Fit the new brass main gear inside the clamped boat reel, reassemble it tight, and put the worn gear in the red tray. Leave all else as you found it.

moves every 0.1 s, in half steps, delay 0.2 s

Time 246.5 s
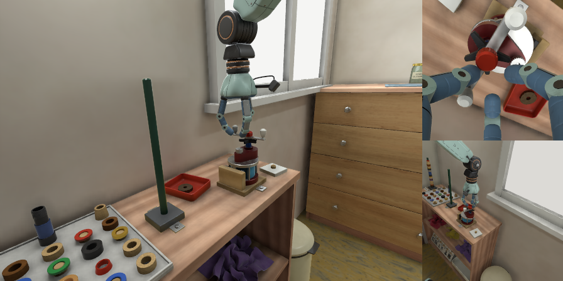C516 R518534390500600501430501428029t500477647i519511647m481511646e566427333

R523502468
R519502461t500506498
R508500464t500509497
R498500477t500510497
R492502489t500506498
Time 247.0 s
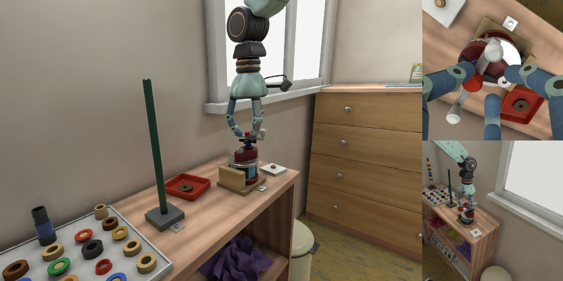C516 R524534384500600501430501428032t500473648i519511647m481511646e569423329

R484500499t500501500
R481500512t500498501
R478500521t500497501
R478500534
R483500538t500492503
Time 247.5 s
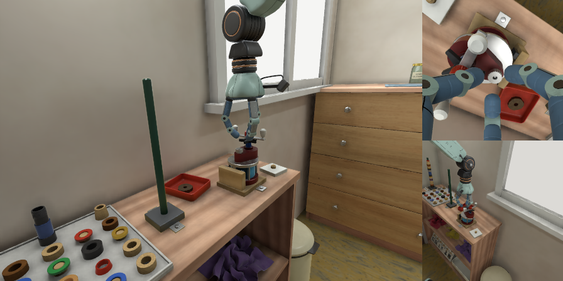C516 R521534383500600501430501428025t500483645i519511647m481511646e569423328

R494502532t500491504
R502504523t500490504
R508502511t500493502
R513500500t500500499
R519498488t500503499
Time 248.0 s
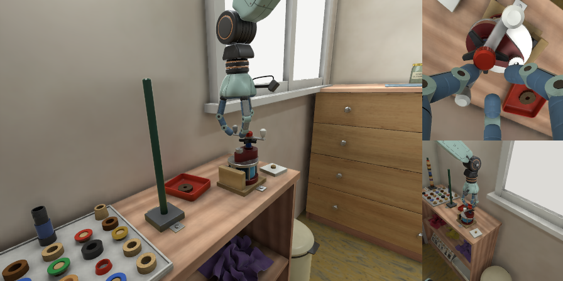C516 R518534390500600501430501428031t500475648i519511647m481511646e566427333

R522500479
R520500470t500504499
R517500465t500507498
R508500467t500510497
R498500474t500511497
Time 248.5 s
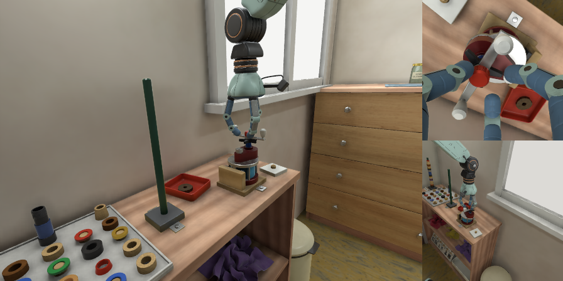C516 R523534386500600501431501428034t500470649i519511647m481511646e569424330

R490500487t500507498
R484500499t500501500
R481500512t500497501
R479502523
R479500533t500495501
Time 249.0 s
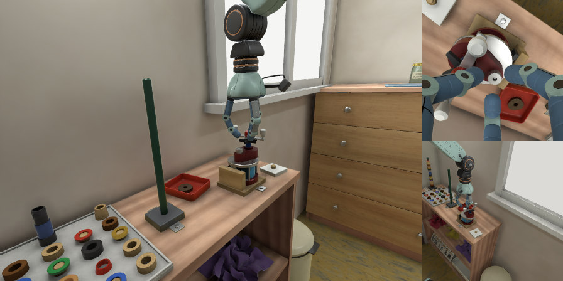C516 R521534382500600501430501428027t500481646i519511647m481511646e569422328

R485500536t500492503
R494502532t500490503
R502504526t500489504
R513502520t500492502
R522498513t500500501
